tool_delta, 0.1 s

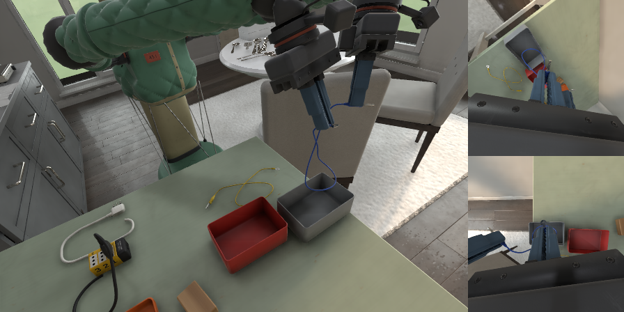R 116 221 332, 31 90 -31, -74 2 -68, 3. L 188 221 387, -18 90 -39, -19 -42 -89, 7. Camera 1309, -8 64 77, 99 13 0

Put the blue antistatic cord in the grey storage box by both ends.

R492499517500500500497 L501493518500500501493
